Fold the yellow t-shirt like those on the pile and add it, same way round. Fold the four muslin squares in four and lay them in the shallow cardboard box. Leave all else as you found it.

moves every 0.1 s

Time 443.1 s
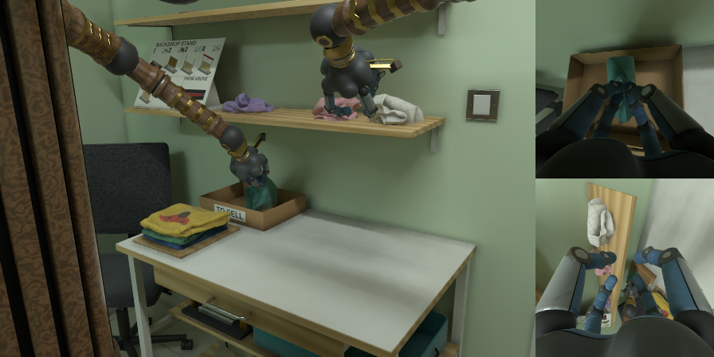C515 R554530538534561572417556491049t500466679i535500679m500534679r465500679e582463400 L486614662529571564594468493003t500510682i512498681m502488680r489502680e388497592

L495484497496502487500
L496490495497502489500
L500496488499503493500
L505498481500504496500
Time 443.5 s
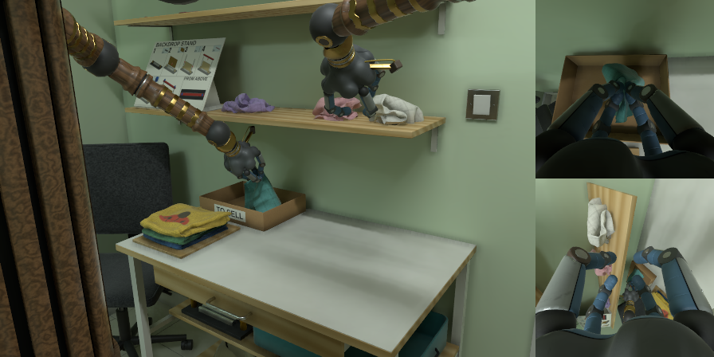C515 R554530538534561571417556491049t500466679i535500679m500534679r465500679e582463400 L485610659542568560588453492002t500510681i511497681m502488680r490502680e375499593

L511499473500504497500t500475484i466503477m498531480r531498479
L514499468500503497500t500481489i475503485m498522487r523498486
L516499463500503497500t500483490i477503486m498520488r521498487
L517499461500504497500r521498487
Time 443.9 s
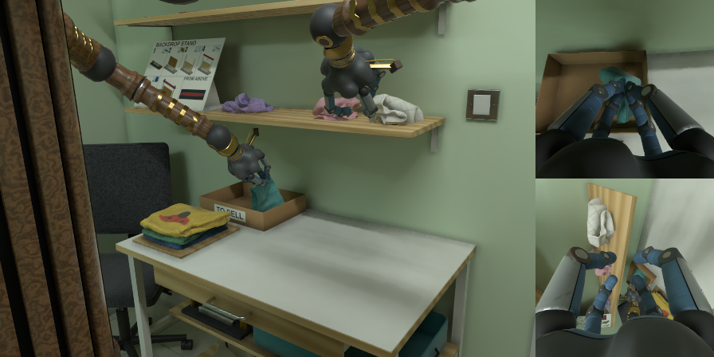C515 R554530538534561571417556491049t500466679i535500679m500534679r465500679e582463400 L492610645548566558585450487003t500510682i512497682m502487680r489502681e374502591

L517499460500503498500
L515498461500503498500
L512498464499506498500
L508498467499508499500
